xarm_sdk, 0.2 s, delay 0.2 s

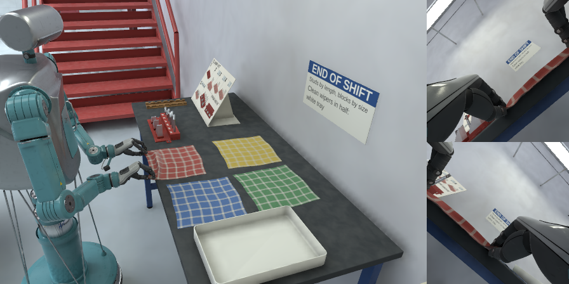R 423 -98 13, 85 0 -53, 53 0 85, 0, tips 16 39 125, 21 50 125, 4 48 126. L 424 105 14, 85 0 -53, -53 0 -85, 0, tips 14 -38 125, 20 -49 125, 3 -49 126. Base. Camera 274 -1277 834, 29 82 -49, 95 -32 2
right.set_servo_cartesian([423.4, -97.6, 13.1, 122.3, 0.3, 90.0])
right.set_gripper_position(0)
right.move_thumb(15.8, 38.8, 125.0)
right.move_index(20.9, 49.9, 125.5)
right.move_middle(4.4, 47.8, 125.7)
left.set_servo_cartesian([423.7, 104.9, 13.7, -121.9, 0.1, -89.9])
left.set_gripper_position(0)
left.move_thumb(14.1, -37.7, 125.0)
left.move_index(20.4, -48.7, 125.1)
left.move_middle(3.5, -48.7, 125.8)
base.move(0.0, 0.0, 0.0)

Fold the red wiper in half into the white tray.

right.set_servo_cartesian([423.4, -97.6, 15.1, 122.3, 0.3, 90.0])
right.move_thumb(16.6, 57.6, 118.1)
right.move_index(19.7, 37.8, 120.8)
right.move_middle(5.0, 42.2, 122.8)
left.set_servo_cartesian([423.8, 105.0, 14.7, -121.9, 0.1, -89.9])
left.move_thumb(16.6, -57.4, 118.1)
left.move_index(19.4, -37.1, 120.5)
left.move_middle(4.4, -42.2, 122.4)
base.move(0.1, 0.0, 0.0)
